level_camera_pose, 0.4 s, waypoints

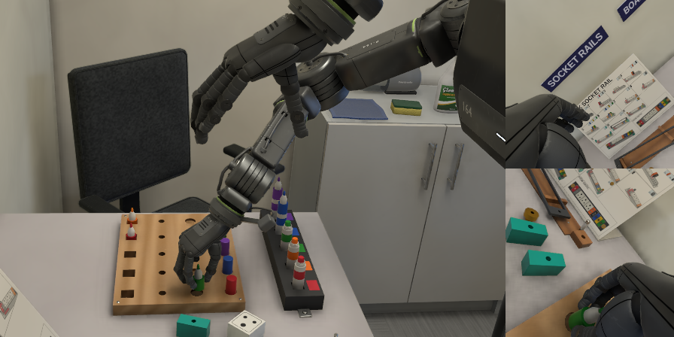R -46 669 920, -1 100 0, -86 0 -50, 17, tips 13 25 104, 20 53 106, 5 55 106, -9 34 55, -18 33 50. L 16 234 577, 0 100 0, 99 0 13, 81, tips 13 10 103, 18 -89 104, 3 -90 105, -11 -90 102, -24 -88 86. Base. Camera 720, 3 43 90, 100 -7 0
R488667480499600500414500450017t500500500i500500500m500500500r500500500l500500500 L504558394500600500599500513081t500500500i500500500m500500500r500500500l500500500 B500500500

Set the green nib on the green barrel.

R505656494500600500418500442000t500504499i500498499m500498499r500501497l500500499
